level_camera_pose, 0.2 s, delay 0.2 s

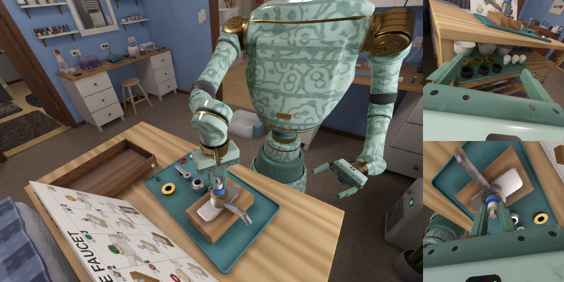R -15 419 350, 1 100 0, -94 0 -33, 22. L 390 593 468, -94 7 -33, -34 -6 94, 110. Base. Camera 567, -5 61 79, 100 8 0
R496605337501600500406500467022 L597648367406507467466494594110 B500500500

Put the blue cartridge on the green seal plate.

R496607337500600500406500467016
